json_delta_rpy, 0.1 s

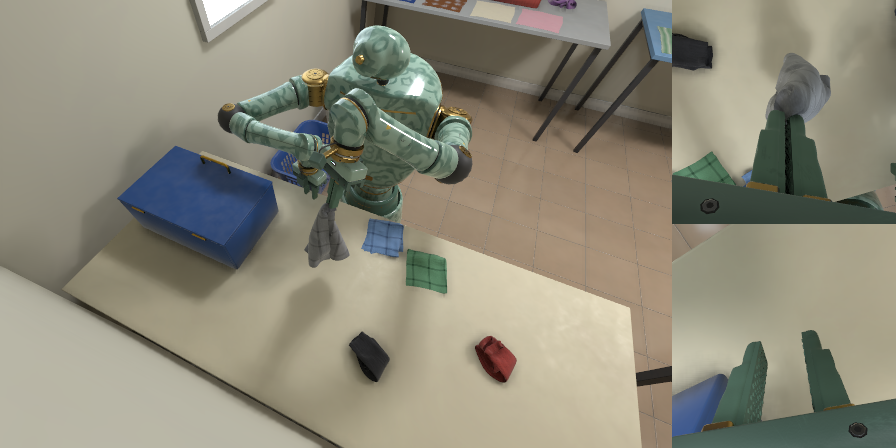R 389 -124 120, 1 0 -100, 26 97 0, 28. L 588 54 396, 32 -7 -94, -51 -85 -11, 2. Base. Camera 990 243 960, -51 -23 -83, -42 91 1

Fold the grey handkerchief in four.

{"left": {"grip": 0.00}}
